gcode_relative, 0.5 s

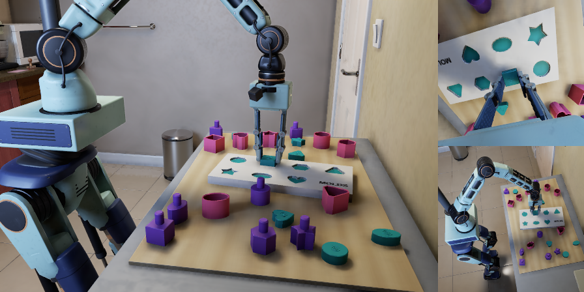R 536 62 916, 1 -1 -100, -99 12 -1, 36. Base. Camera 592 -857 1251, -19 93 -33, 98 20 -1

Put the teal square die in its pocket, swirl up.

G91 G1 X0.2 Y0.1 Z-3.0 A0.0 B0.0 C0.0 S0.0
